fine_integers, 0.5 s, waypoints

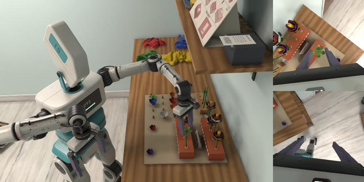R 384 -217 341, 0 0 -100, 0 -100 0, 128. L 582 261 211, 14 -3 -99, -19 -98 0, 56. Base. Camera 945 -559 1164, -50 61 -61, 80 59 -8
38359,-21685,34060,-31412,26,-12,12800,58185,26062,21138,31025,-3048,2180,5624,0,0,0

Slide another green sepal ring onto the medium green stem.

38356,-21689,34061,-31417,30,-15,12800,58040,26036,19911,31096,-3063,2247,5372,1,2,2
